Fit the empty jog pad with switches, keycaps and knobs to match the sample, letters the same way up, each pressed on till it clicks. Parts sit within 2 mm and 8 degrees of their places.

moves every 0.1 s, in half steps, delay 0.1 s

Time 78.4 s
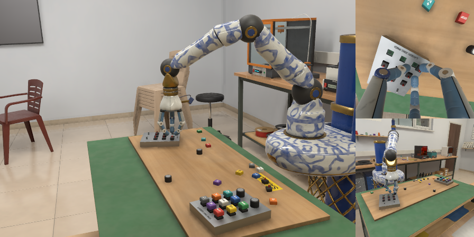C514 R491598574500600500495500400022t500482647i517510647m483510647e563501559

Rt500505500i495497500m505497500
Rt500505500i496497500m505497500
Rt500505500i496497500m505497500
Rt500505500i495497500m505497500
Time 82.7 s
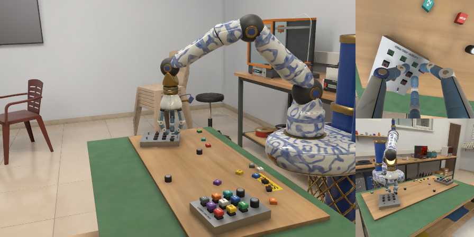C514 R491597574500600500495500400025t500480646i518511647m482510647e563500560

R500492478500506500500
R499496471500510500500
R500504476500508500500
R500510488
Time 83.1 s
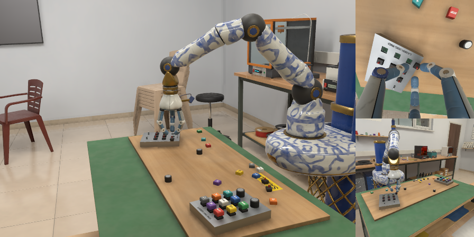C514 R491596570500600500491500400028t500478646i519511647m481511647e564500558

R499516496
R500518498
R500520500
R500520500
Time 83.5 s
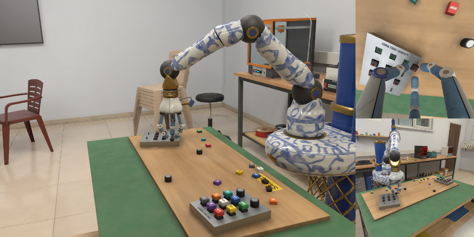C514 R491599568500600500490500401028t500478646i519511647m481511647e563501557

R500516500
R500510500
hold
R500502500
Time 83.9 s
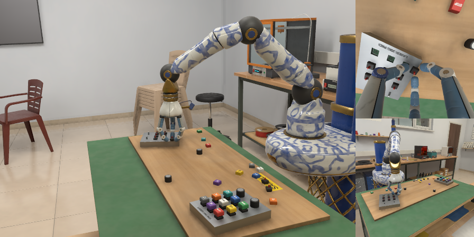C514 R491602568500600500490500401028t500478646i519511647m481511647e562502557

Rt500503500i497499500m502498500
Rt500505500i496498500m504497500
Ri496498500m504497500
Rt500505500i496497500m505497500
Rt500505500i495497500m505497500
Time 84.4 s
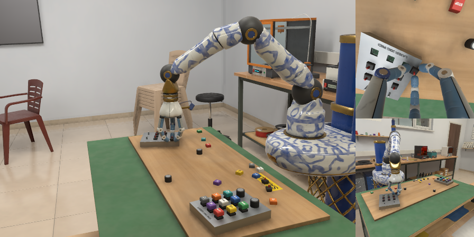C514 R491602568500600500490500401022t500482646i516509647m483510647e562502557

Rt500505500m505496499
Rt500501499i498499499m503497498
Rt500504497i494496496m507495495
Rt500507496i491494494m510493494
